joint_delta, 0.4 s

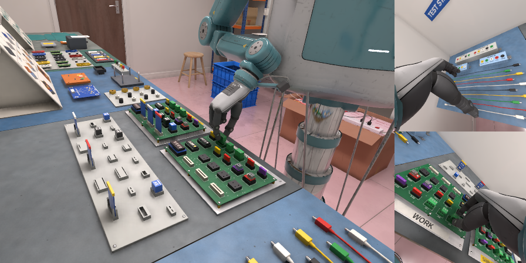R joints -23 32 -36 132 -31 -88 84, 235 -243 42, 2 -3 -100, 80 -60 4, 0, tips 15 36 124, 16 57 125, 7 44 63. L joints 71 32 -64 114 42 -98 67, 491 113 307, 0 0 -100, -100 0 0, 96, tips 15 12 123, 21 -106 124, 4 -106 125. Torso joints 426. Base. Camera 801 -82 356, -82 -33 -47, -40 91 5

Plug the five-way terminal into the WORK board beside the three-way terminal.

R498499498491492509507500t501512496i502488496m500500500 B500500500
